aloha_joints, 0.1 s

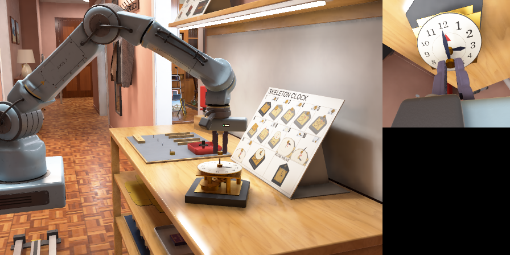R joints 37 43 13 80 -29 68 -99, 584 -291 131, 0 0 -100, 86 -51 0, 13. Torso joints 503. Base. Camera 180 -1253 387, 32 93 -19, 95 -32 0
[0.639, 0.759, 0.227, 1.390, -0.511, 1.185, -1.733, 0.18, 0.503, 0.000, 0.000, 0.000]

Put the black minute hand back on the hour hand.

[0.639, 0.765, 0.227, 1.394, -0.509, 1.173, -1.727, 0.01, 0.503, 0.000, 0.000, 0.000]
